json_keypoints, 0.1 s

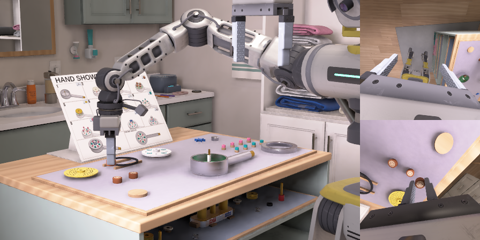R 444 -491 84, 1 0 -100, 50 87 0, 24. L 401 44 377, 0 0 -100, 0 -100 0, 110. Base. Camera 1066 803 442, -54 -83 -18, -84 54 0
{"right": {"points": [442.6, -490.5, 203.8, 432.5, -509.9, 83.8, 454.8, -471.5, 83.9]}, "left": {"points": [401.6, 44.1, 497.4, 401.4, -20.9, 377.4, 401.5, 109.1, 377.4]}, "base": [0.0, 0.0, 0.000]}

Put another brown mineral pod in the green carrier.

{"right": {"points": [397.4, -484.6, 222.8, 388.0, -501.2, 102.8, 407.2, -468.0, 102.8]}, "left": {"points": [401.2, 43.8, 497.5, 401.2, -21.2, 377.5, 401.2, 108.8, 377.5]}}
